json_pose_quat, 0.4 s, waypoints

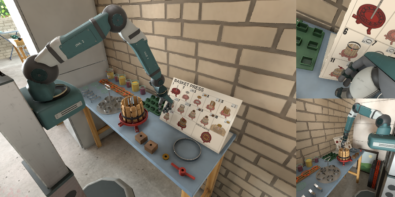R 521 -241 929, -27 26 -93, 74 -56 -37, 12, tips 15 33 125, 23 60 126, 6 61 125. Base. Camera -130 -664 1535, 65 53 -55, 59 -80 -7
{"arm": {"position": [0.521, -0.241, 0.929], "rotation": [0.176, -0.881, -0.434, 0.064], "gripper": 0.012, "thumb": [0.015, 0.033, 0.125], "index": [0.023, 0.060, 0.126], "middle": [0.006, 0.061, 0.125]}, "base": [0.000, 0.000, 0.000]}

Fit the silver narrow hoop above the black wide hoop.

{"arm": {"position": [0.479, -0.397, 0.908], "rotation": [0.111, -0.936, -0.334, 0.016], "middle": [0.006, 0.060, 0.126]}}
